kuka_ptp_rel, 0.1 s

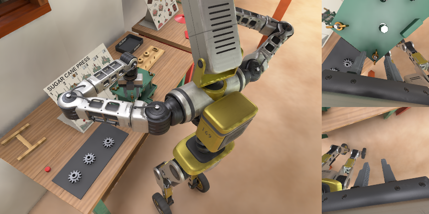R joints 132 77 -114 123 -73 100 20, 331 -320 308, 1 0 -100, 43 -90 0, 30. L joints 86 49 -86 124 -91 92 43, 355 163 198, -1 0 -100, -53 -85 0, 46. Torso joints 454. Base. Camera -267 455 975, 49 -38 -79, -56 -83 5

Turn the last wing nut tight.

R: PTP_REL {A1 0.03, A2 -0.01, A3 0.02, A4 0.05, A5 0.02, A6 0.01, A7 0.06}
L: PTP_REL {A1 -0.13, A2 -0.15, A3 0.15, A4 0.04, A5 -0.01, A6 0.18, A7 -10.85}
L: GRIP(9.7)
